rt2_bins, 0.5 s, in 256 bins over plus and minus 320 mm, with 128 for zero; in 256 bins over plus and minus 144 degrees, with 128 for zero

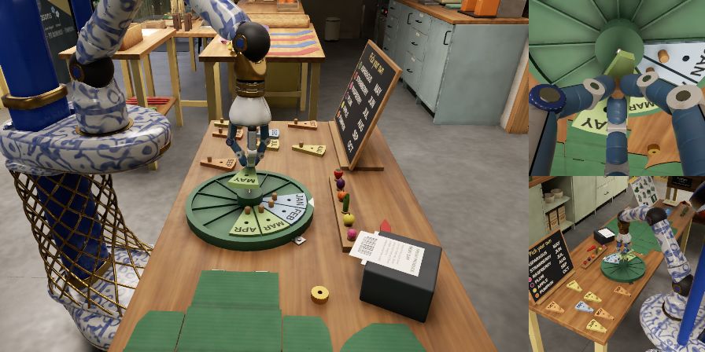R 561 -149 130, -1 -9 -100, 100 -7 -1, 7, tips 0 -10 146, 10 6 146, -11 6 146. Base. Camera 824 -860 527, -26 83 -50, 95 30 0

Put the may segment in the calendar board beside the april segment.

0 122 106 111 127 126 110 255 128 128 128 128 128 128 128 128 128 128 128 128
